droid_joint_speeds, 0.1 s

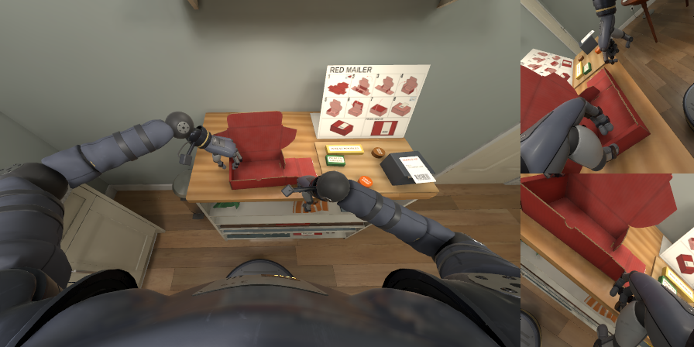R joints 23 44 -52 132 24 -91 57, 377 -149 925, -20 -2 -98, 98 9 -20, 32, tips 16 15 108, 16 79 109, 6 44 75, -10 40 66, -21 39 60. L joints 63 47 -77 100 94 -55 -42, 492 114 971, 3 -1 -100, -9 100 -1, 21, tips 15 -28 124, 20 -64 125, 7 -64 125, -10 -41 58, -22 -40 52. Torso joints 798. Base. Head 0 57. Camera 119 1 1496, 54 0 -84, 0 -100 0

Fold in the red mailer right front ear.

[0.00, 0.00, 0.00, 0.01, 0.00, -0.01, 0.00, 0.67, 0.000, 0.000, 0.000, 0.000, 0.000, 0.000, 0.000, 0.000, 0.000, 0.000, 0.000, 0.000, 0.000, 0.000, 0.000, 0.17, -0.38, -0.13, 0.08, -0.62, -0.04, 0.61, 0.72, 0.000, 0.000, 0.000, 0.000, 0.000, 0.000, 0.000, 0.000, 0.000, 0.003, 0.012, -0.006, 0.011, 0.020, 0.014, -0.002, 0.000, 0.000, 0.00, 0.00, 0.00]
